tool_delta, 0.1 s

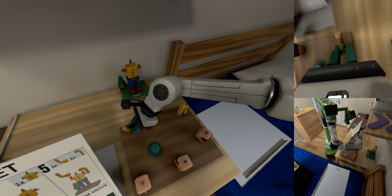R -55 405 150, -49 85 -19, -36 0 93, 21. Base. Head 20 53. Camera 452, 0 80 60, 100 0 0

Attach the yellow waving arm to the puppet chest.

R500500500500500500491 B500500500 E499500
